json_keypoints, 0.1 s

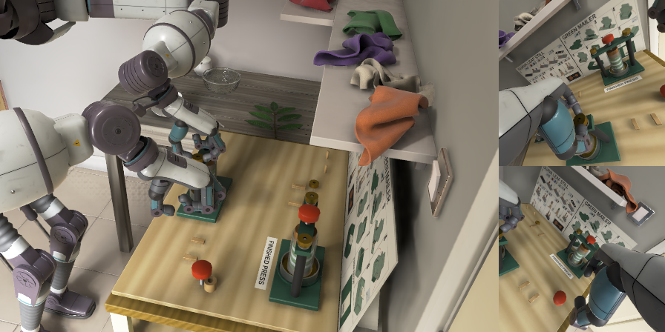R 687 -276 231, 2 1 -100, 93 37 2, 29, tips 24 24 134, 25 92 135, 8 54 93. L 625 -35 189, 1 2 -100, -96 -29 -2, 11, tips 25 -35 133, 27 -79 135, 9 -55 87. Base. Camera 935 -907 841, -16 80 -58, 97 24 6
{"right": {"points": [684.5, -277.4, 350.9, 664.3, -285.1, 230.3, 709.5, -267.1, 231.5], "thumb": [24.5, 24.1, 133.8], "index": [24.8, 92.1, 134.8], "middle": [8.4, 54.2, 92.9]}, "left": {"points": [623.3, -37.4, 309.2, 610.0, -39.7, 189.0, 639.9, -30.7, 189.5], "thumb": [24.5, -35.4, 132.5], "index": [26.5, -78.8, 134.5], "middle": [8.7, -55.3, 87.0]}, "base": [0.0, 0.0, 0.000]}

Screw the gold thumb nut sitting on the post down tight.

{"right": {"points": [684.5, -277.3, 350.6, 664.3, -284.9, 230.1, 709.5, -267.0, 231.2], "thumb": [24.4, 24.2, 133.9], "index": [24.8, 92.1, 134.7], "middle": [8.4, 54.2, 93.0]}, "left": {"points": [623.4, -37.5, 309.4, 615.3, -38.3, 189.3, 634.4, -32.6, 189.6], "thumb": [23.3, -44.0, 130.4], "index": [28.5, -69.8, 131.5], "middle": [8.8, -55.3, 86.3]}, "base": [-0.1, 0.0, 0.000]}
